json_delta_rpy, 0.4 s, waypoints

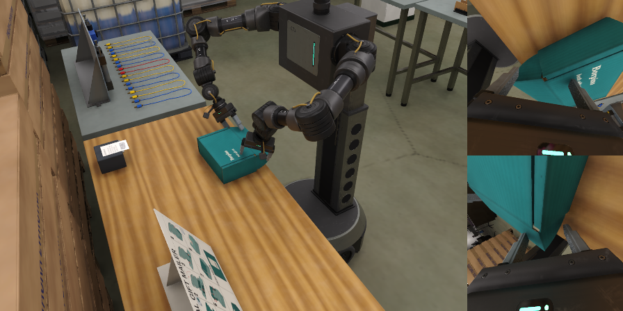R 394 -123 57, -26 59 -77, 32 -70 -64, 71. L 428 108 84, 1 -41 -91, 79 -56 26, 101. Base. Camera 1050 1253 1117, -33 -71 -62, -88 47 -7

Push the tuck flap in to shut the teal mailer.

{"right": {"position": {"x": 2.2, "y": -2.4, "z": -4.1}, "rotation": {"roll": -0.6, "pitch": 0.2, "yaw": -0.1}, "grip": 0.63}, "left": {"position": {"x": -6.8, "y": -7.0, "z": 4.5}, "rotation": {"roll": 5.5, "pitch": 9.4, "yaw": 14.3}, "grip": 0.84}, "base": {"forward": -0.1, "left": 0.0, "turn_left": 0.0}}
